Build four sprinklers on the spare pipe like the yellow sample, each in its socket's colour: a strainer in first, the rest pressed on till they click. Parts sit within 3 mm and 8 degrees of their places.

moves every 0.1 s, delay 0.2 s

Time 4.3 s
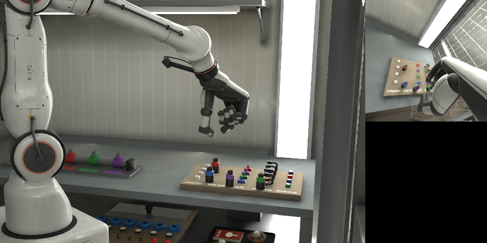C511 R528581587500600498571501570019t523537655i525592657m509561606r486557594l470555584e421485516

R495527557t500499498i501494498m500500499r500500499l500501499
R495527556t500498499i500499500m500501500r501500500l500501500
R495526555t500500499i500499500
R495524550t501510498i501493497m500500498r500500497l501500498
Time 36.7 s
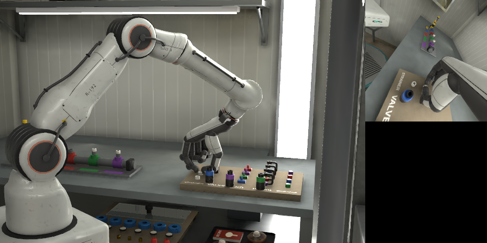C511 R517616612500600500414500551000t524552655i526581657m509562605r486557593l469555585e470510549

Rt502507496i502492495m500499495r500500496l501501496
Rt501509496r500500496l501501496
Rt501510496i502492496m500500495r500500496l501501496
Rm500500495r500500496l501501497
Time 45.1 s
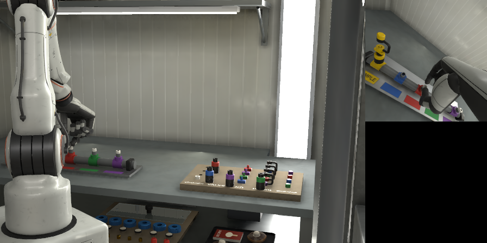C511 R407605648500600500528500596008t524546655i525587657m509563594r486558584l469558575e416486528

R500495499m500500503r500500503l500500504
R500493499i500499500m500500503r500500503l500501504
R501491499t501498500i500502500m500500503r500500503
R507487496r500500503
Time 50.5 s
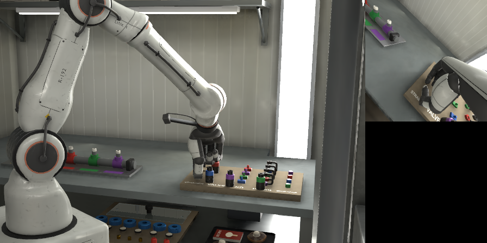C511 R515616602500600500501500600002t525549653i526583655m509562604r486558592l470556583e446491529

Rt500503501i500495500
Rt500499500i500499499
R500500499t500502498i500496497m500500498r500500499l501500499
Rt501506497i502494496m500500495r500500496l501500496
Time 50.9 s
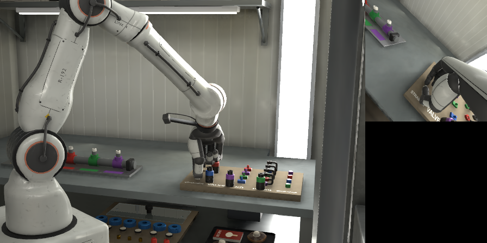C511 R515616602500600500501500600000t524551655i526580658m509561606r486557594l469555585e446491529

Rt501509496i502492496
Rm500500495r500500496l501501496
Rt500504499i500494498m500500495r500500496l501501496
Rr500500496
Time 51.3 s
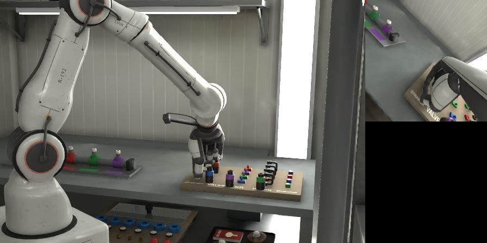C511 R515616602500600500501500600000t525556652i527576655m509561601r486557590l470556581e446491529

Rt500504499m500500496r500501496l500501497
Rt500505498i501493497m500500496r500501496l500501497
Rm500500496r500501496l500501497
R500498499m500501497r499501497l500501497
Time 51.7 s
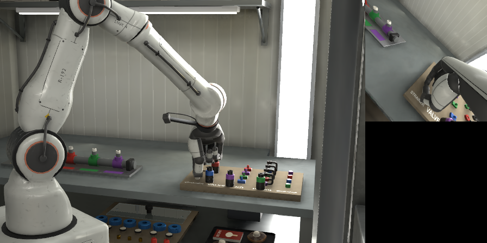C511 R515616602500600500501500600000t525556653i526576655m509562595r486558585l470557577e446491529

R500495499
R500491499m500502498r499502498l500501498
R498488499t501504499i501496499m500502498
R493484502t501505498i501496498r500502498
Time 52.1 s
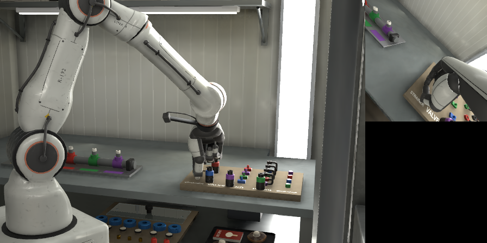C511 R515615602500600500501500600000t525557653i527574655m510563591r486559581l469559573e445490529

R491485503t501506498i501494498r500502499
R494492502t501507497i501494497
hold
Rt501507497i501493497
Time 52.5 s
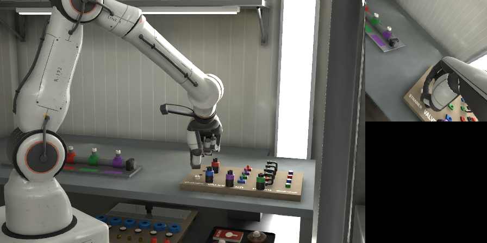C511 R512609603500600500501500600000t525557653i527573655m510564589r486561580l469559572e441489527

Rt501505498i501495498m500500498r500501498l500501499
R501493498t500502499i500499499m500499500r499500500l500500501
R503484497t500494500i499508500m500497505r500499502l500499504
R506483497t500486502i498516501m499498514r501495509l502495508
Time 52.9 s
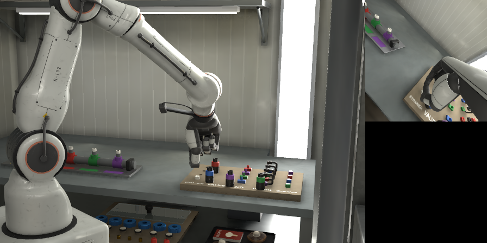C511 R512609603500600499501501600000t525557653i527573656m510564588r486562579l469560572e441489527

R506489497t500486501i498516501m499499510r501496513l501497510
R505495498r500498510
Rm500500503r499501505l500501504
Rm500500503r499500502l501500502
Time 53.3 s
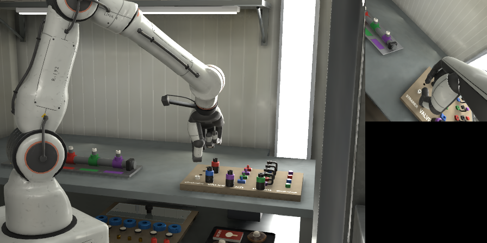C511 R515603602500600500501500600011t525543655i525590656m509562600r487557591l469555582e440488526

Rm500500503
Rt500501500m500500503
hold
hold
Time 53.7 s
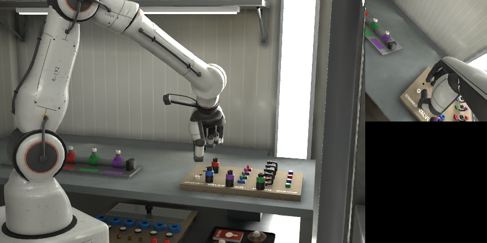C511 R515603602500600500501500600013t525542654i525592657m509561605r486557594l470556584e440489526

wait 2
R499500499
R499508499
R499517499t500502500i500498500
R499523499t500501500i500499499
R500524499t500503499i500497498m500501497r500501497l501500497
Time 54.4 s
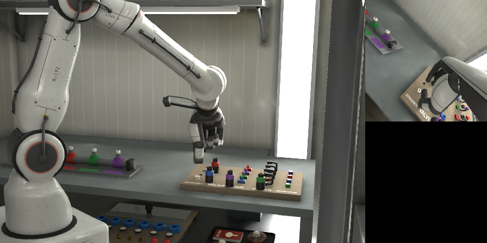C511 R515607602500600499501501600012t525543654i525592657m509561605r486557594l470556584e442489527

R500520499501500499500t499503500i500496500m500501500r500501500l501500500
R499514500t500503501i500497501r500500501
R499507499t500502501i500497501m500500502
R499502499500500500500t500501499i500499499r500500499
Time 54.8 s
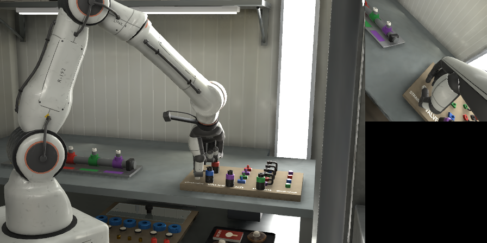C511 R515616602500600500501500600007t524546654i525588656m509562604r486557593l470556584e446491529

Rt500500499i500499500r500501500
Rt500500499i500498499r500500499
Rt501503499i501496498m500500496r500500496l500500497
Rt500503501i500496500m500500501r500499500l500500501
Rt500503501m500500502r500500502l500500501
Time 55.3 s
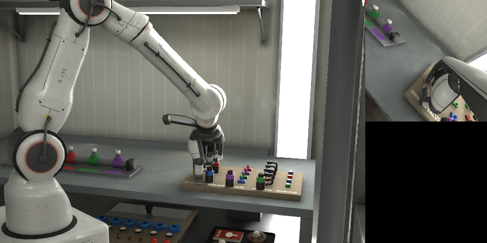C511 R515617602500600500501500600004t525548653i525586655m509562604r486557592l470556583e446491530

Rt499502501i500498501
Rt500503500i501496500
Rt500503500
Rt500504500i500496500
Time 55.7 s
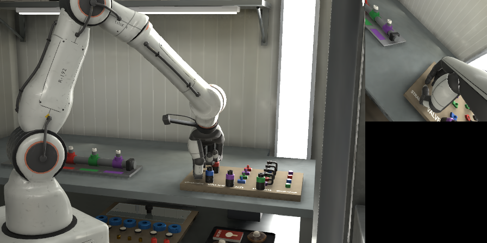C511 R515617602500600500501500600000t524551654i526583657m509561605r486557594l470556584e446491530

Rt500501499i500499499r500500499
Rt501504497i501495497m500500496r500500496l501500497
Rt501507496i501492495m500499495l501500496
Rt501508496i501492496m500500495r500500496l501501496
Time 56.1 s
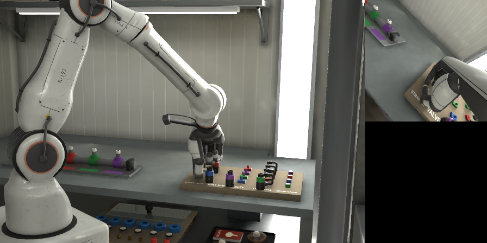C511 R515617602500600500501500600000t524552654i526581657m509562604r486557593l470556584e446491529

Rt501509496i501491496m500500495r500500496l501501496
Rt502509496i502491496m500500495r500500496
Rm500500496r500501496l500501497
Rm500500496r500501496l500501497
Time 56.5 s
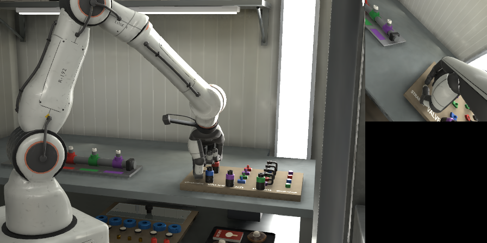C511 R515617602500600500501500600000t524552654i526581657m509561597r486557587l470557578e446491529

Rm500500496r500501496l500501497
R500496500m500500496r499501496l500501497
R500493500
R499490499m500502498r499502498l500501498
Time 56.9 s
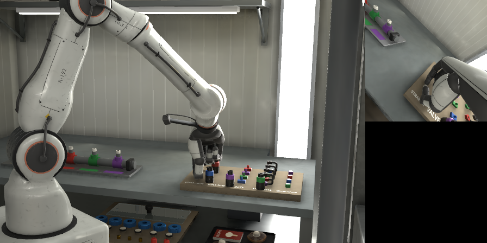C511 R515616602500600500501500600000t524552655i526581657m509561592r486558582l469558574e446491529

R498488499
R494485502
R486482505500501500500m500501499r500502499
R472481511500502500500
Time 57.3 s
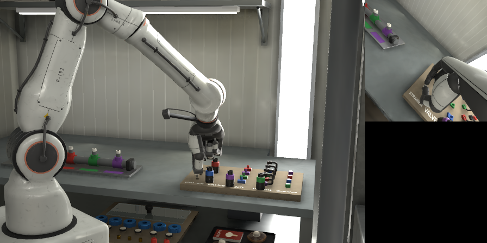C511 R514611602500600500501500600000t524552655i526581657m509563590r485560580l469559573e443490528

R459483516500502500500
R449487520500503500500
R444490522500503500500
R442491523500503500500
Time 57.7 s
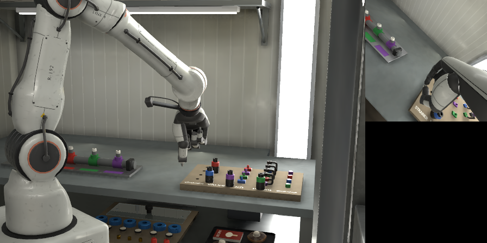C511 R497604609500600500505500600000t524552655i526581657m509564589r486561580l469559572e430486523

R442491523500503500500
R441491523501504501500
R443492523501504501500
R447492521501503501500
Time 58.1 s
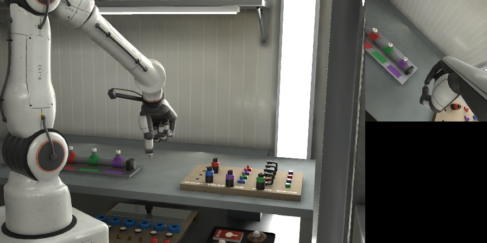C511 R471600620501600499511501599000t524552655i526581657m509564589r486561580l469559572e418485515

R450492520501503501500
R452493519501503501500
R453493519500503501500
R453493519500503502500
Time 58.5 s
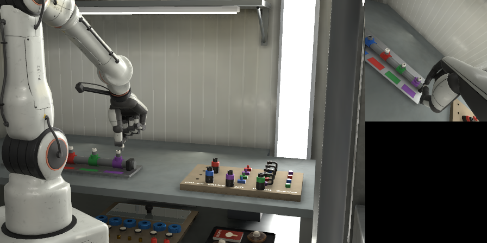C511 R449597629502600500515500599000t524552655i526581657m509564589r486561580l469559572e417485509

R452493519501503502500
R452493519501503501500
R449493521501503501500
R445492523501504501500
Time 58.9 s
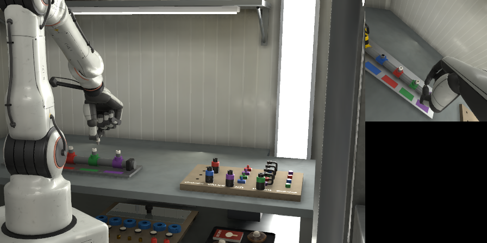C511 R427595637501600500520500598000t524552655i526581657m509564589r486561580l469559572e418485511

R442494523500504501500
R443497523500503501500
R448502521501503501500
R456507518501502501500
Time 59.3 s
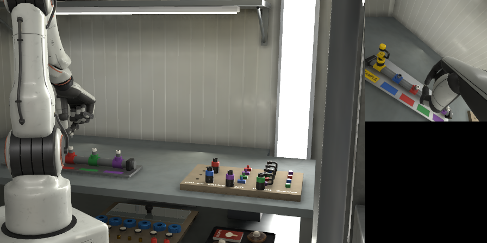C511 R402592648501600499525500597000t524552655i526581657m509564589r486561580l469559572e417485522

R468511513501501501500
R480512508
R491508503
R498503500
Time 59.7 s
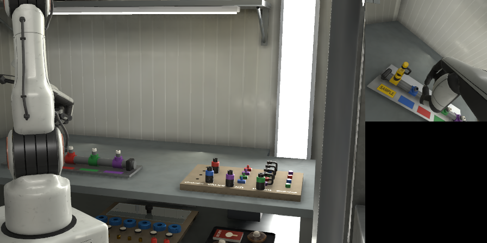C511 R387597654501600500527500596000t524552655i526581657m509564589r486561580l469559572e412487533

R500500499500500501500
hold
hold
hold
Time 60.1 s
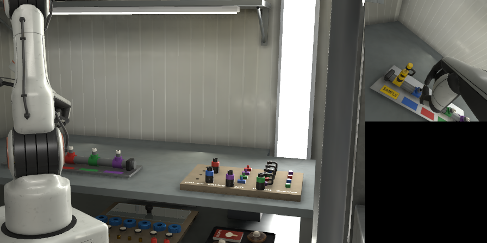C511 R386598655500600500527500596000t524552655i526581657m509564589r486561580l469559572e412487534

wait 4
R501500499
R501503499
R501505499
R501505498
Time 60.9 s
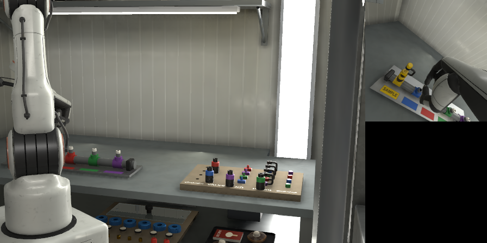C511 R386598655500600500527500596000t524552655i526581657m509564589r486561580l469559572e412487534

R500504498
R500504499
R500504500
R501503500
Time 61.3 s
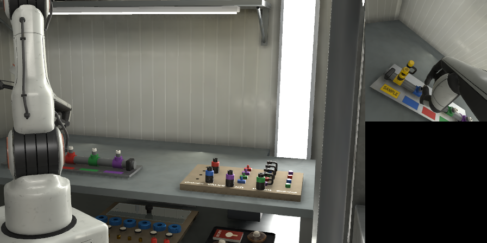C511 R386601654500600500527500596000t524552655i526581657m509564589r486561580l469559572e411488535

R501503499
R501504499
R500504499t503509496i501492496
R500504499
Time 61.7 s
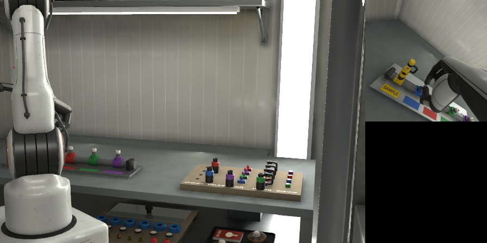C511 R386603654500600500527500596000t524552655i526581657m509564589r486561580l469559572e411488536

R501503499
R501503499
R501503499
R501504499
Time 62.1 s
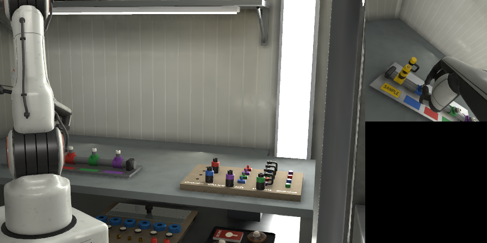C511 R386604654500600500527500596000t526553654i526580657m509564589r486561580l469559572e411488536

hold
R500499499
hold
hold
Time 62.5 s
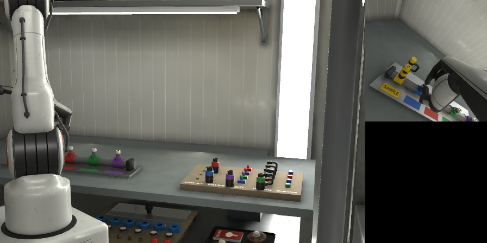C511 R386604654500600500527500596000t526553654i526580656m509564589r486561580l469559572e411488536

hold
hold
hold
R501495499
R501490499
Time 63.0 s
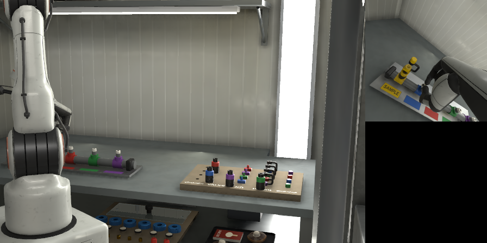C511 R386604654500600500527500596000t526553654i526580657m509564589r486561580l469559572e411488536

R501488499
R501489499
R500489499t500508497i502491496
R500489500
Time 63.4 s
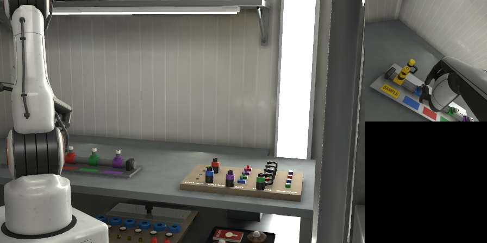C511 R386601654500600500527500596000t526553654i526580657m509564589r486561580l469559572e412488534

R500493499
R501497499
hold
hold
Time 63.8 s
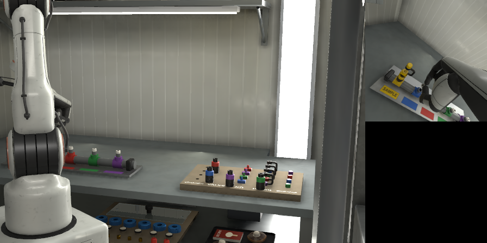C511 R386597654500600500527500596000t526553654i526580657m509564589r486561580l469559572e412487533

hold
hold
R502500499
hold
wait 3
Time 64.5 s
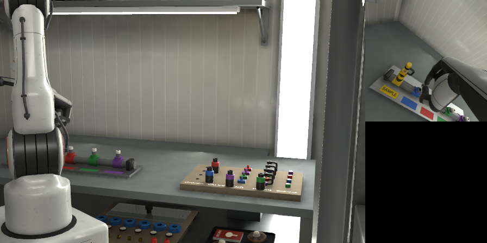C511 R386597654500600500527500596000t526553655i526580657m509564589r486561580l469559572e412487533

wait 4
R500500499
R500502500
R500503500
R500503500
R499502500
R499503500
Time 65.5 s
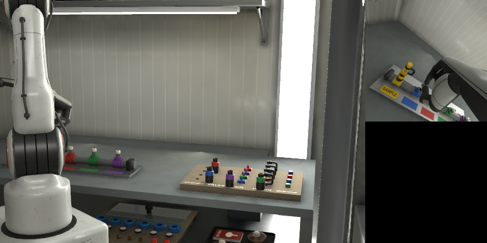C511 R386599655500600500527500596000t526553655i526580657m509564589r486561580l469559572e412487534

R500503499
R500504499
R500504499
R501505499
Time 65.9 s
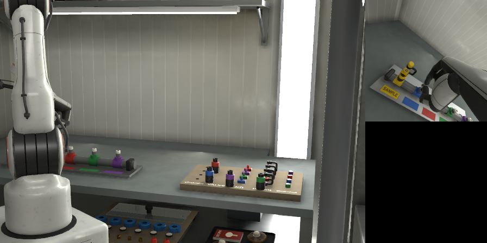C511 R386600655500600500527500596000t526553655i526580657m509564589r486561580l469559572e411488535

R501505499
R501505500t499508496i501491494
R500504500
R500504499
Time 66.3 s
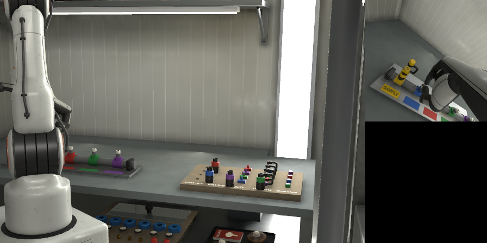C511 R386603655500600500527500596000t526553655i526580657m509564589r486561580l469559572e411488536

R500503499t501505498i501495499
R501502499
R501501499t500500502i500500503m499498517r500496514l501496512
Rt500502502i500500502
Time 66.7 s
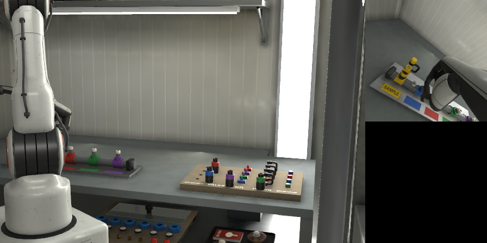C511 R386605655500600500527500596000t525558653i527574654m509564589r486561580l469559572e411488537

R500500499t500501500i500499500m500500511
Rt501505497i501494497m500501499r500501499l501501499
Rm500500497r500500497
R501499500500496501500t500503498i500497498m500499497r500500497
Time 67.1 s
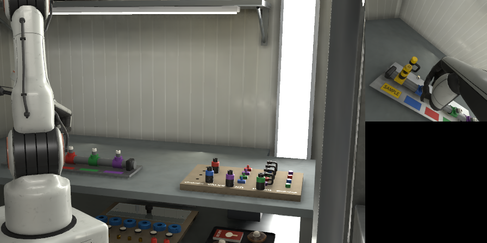C511 R386605655500600500527500596000t524557655i527575656m509562604r486557593l470555584e411488537

R500498502500489503500t500496500i499505500m500499500r500500501l501499501
R501497503501486504500t500488501i498513500m500500503r500500503l500500502
R501497504501488504500t500487502i498514501l500500503
R501498503500490504500t500492501m500501503r500500502l500500502
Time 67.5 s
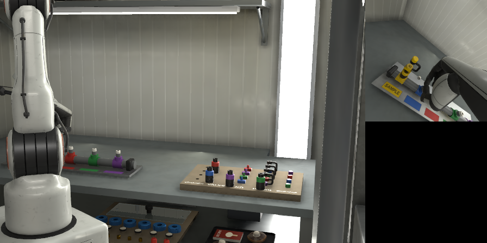C511 R385605656498600500517501599000t524555654i527577656m509561602r486557591l470556582e412488536

R501499503500490504500t500497500
R501499503501490504500
R501498502501490504500
R501498502500490504500
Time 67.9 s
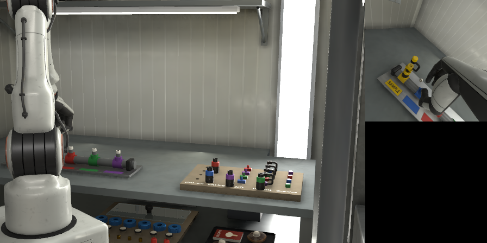C511 R385605657493600499500501600010t524544655i525589657m509562606r486557594l470556584e414488537

R501499503499490504500
R500499503499490505500
R500499503500490505500
R501499503500490504500
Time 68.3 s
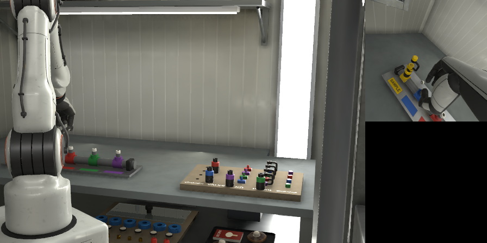C511 R385605659488599497485501599010t524544655i525589657m509562606r486557594l470556584e415489540

R500499503499489504500
R500499504499489505500
R500499506498484507500
R501499509496476509500
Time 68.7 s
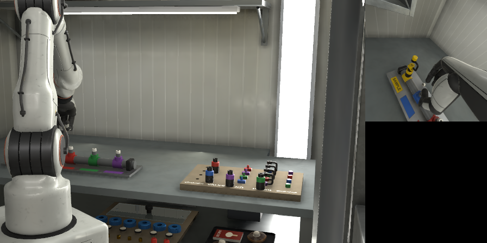C511 R385604660483598494469501595010t524544655i525589657m509562606r486557594l470556584e417491546

R500499512494471510500
R499500513493470509500
R499501512493470508500
R499503512494471506500
